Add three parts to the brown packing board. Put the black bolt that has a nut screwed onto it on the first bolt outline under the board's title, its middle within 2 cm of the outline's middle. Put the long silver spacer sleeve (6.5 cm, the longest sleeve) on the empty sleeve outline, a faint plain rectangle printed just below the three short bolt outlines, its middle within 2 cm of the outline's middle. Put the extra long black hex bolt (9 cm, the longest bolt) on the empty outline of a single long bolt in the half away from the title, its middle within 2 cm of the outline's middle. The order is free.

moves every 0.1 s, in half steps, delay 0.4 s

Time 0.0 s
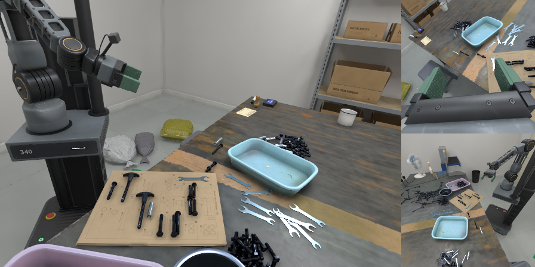C528 R455555431590540519518508402094e348491461

hold
R508506502500498502500
R520516502499494504500
R536530503496488507500
R548540503496484511460
R562552506493480515460
R574560507491476516460
R582566508490472518460
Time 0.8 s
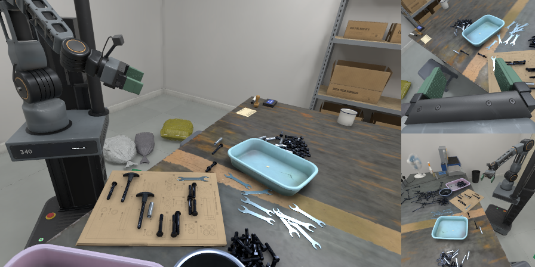C528 R457557431588542522521507402094e351491459

R584568508490472518500
R582568506488472518500
R580568506486472518500
R580568506485474515500
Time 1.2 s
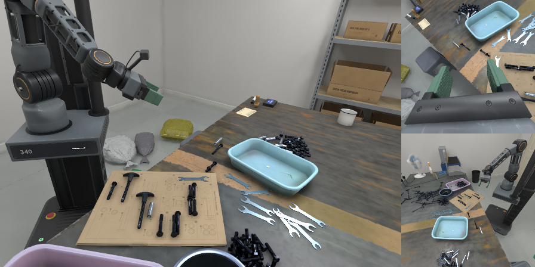C528 R471569433578553533536505407063e368491449

R580570506485474515500
R578572505485472515500
R576572505485472513500
R575572505483474513500
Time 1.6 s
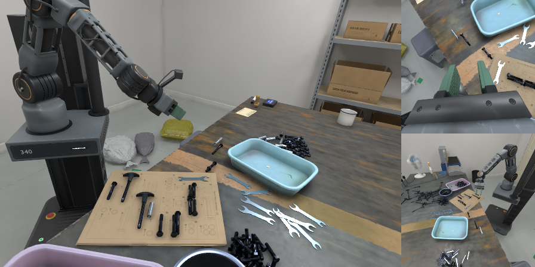C528 R489584434562566543554504416036e391499440

R573576504484474511500
R563574502484474511500
R551566500486478509500
R537552499489484506500
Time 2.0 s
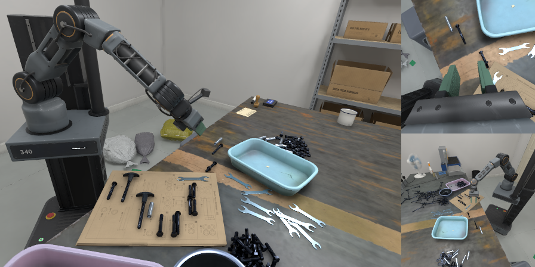C528 R505599435545577546570502429036e411515436

R524544501491488504500
R516532501493490503500
R510522500496494501500
R506512499498496500500
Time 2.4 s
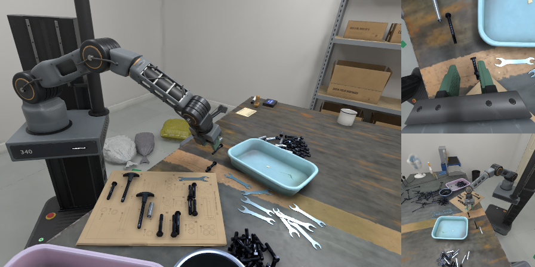C528 R518614436530585544582501442036e426536435

hold
hold
R498502500
R498514500
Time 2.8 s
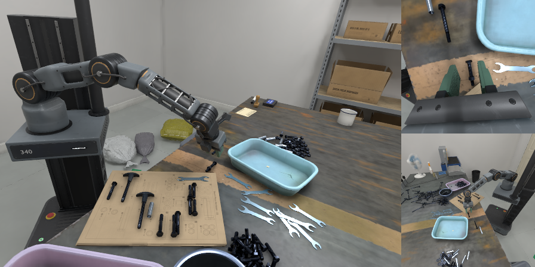C528 R521621436526587542585500448036e431547435

R498528500
R496538499
R496540499498500500500
R496540499
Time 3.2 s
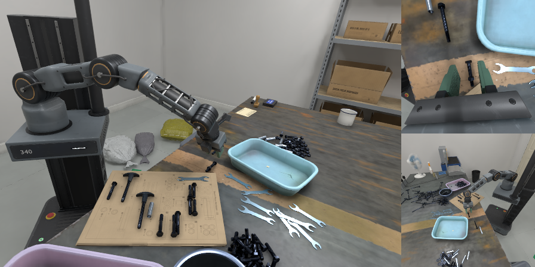C528 R521622436526587542586500448036e431548435

R498536500
R498526500
R498516500
hold
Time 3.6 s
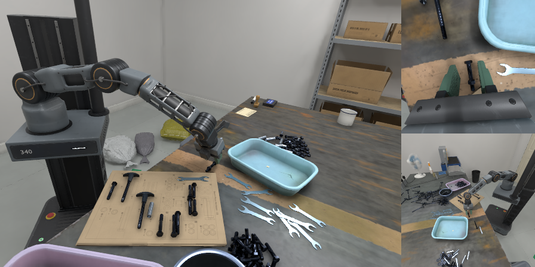C528 R520630436526587542586500448036e432551435

R500502500
R500500500500500500464
hold
hold
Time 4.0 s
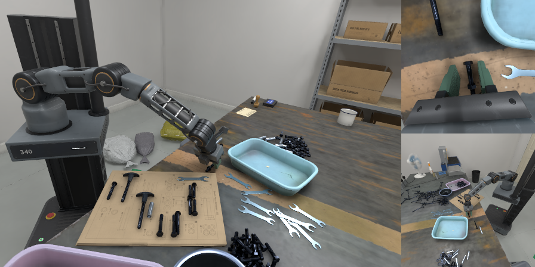C528 R520634436526587542586500448036e433554435

hold
hold
hold
hold
hold
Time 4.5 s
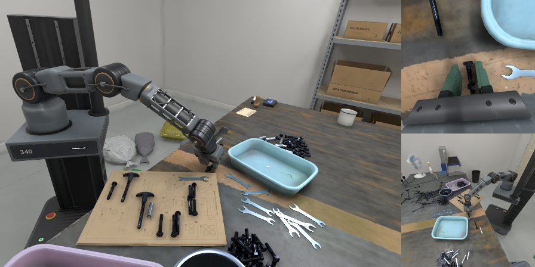C528 R520635436526587542586500448024e433555435

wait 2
R500490498
R500478498500500498500
R500466498503506496500
R501458496505512495500
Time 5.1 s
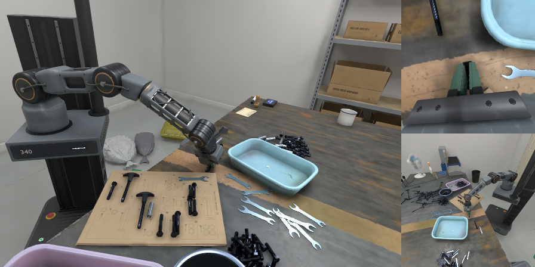C528 R520635436526587542586500448009e433555435

R501460494507518493500
R502464492508524489500
R503470486510530490500
R502470480510534490500
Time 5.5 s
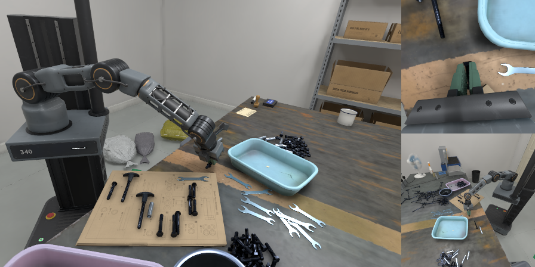C528 R520630436528586542584499446009e432551435

R501476476510534490500
R500480471508534491500
R500484469508536491500
R500488467506538491500
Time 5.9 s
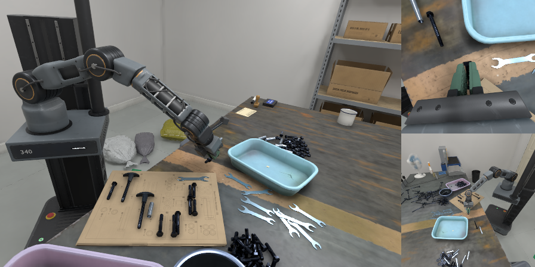C528 R521622433542581541572498430009e429541434

R500490467505538493500
R501492465505536495500
R499492463503536495500
R497494463503538495500
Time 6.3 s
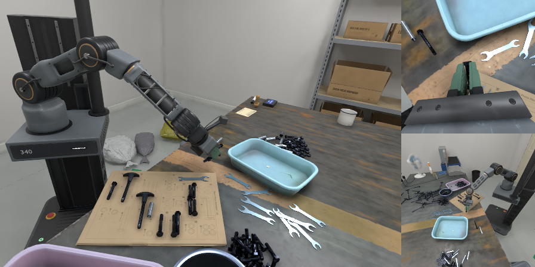C528 R521618427557576532551498414009e425534433

R499494463503538495500
R499496463503538496500
R497496463503538496500
R497494463501538496500
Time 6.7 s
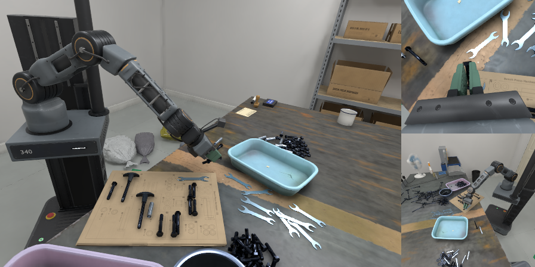C528 R521617420567572517525499403009e423530433

R495496462500538498500
R497498463502538498500
R497498463502538498500
R495498462502538498500
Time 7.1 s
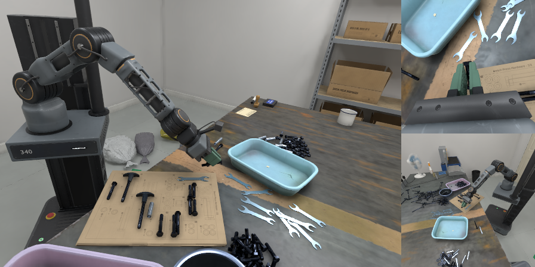C528 R520616411571570498497501400009e422528433

R495498464502538498500
R495498464502538500500
R495500464502536500500
R495500464504536501500
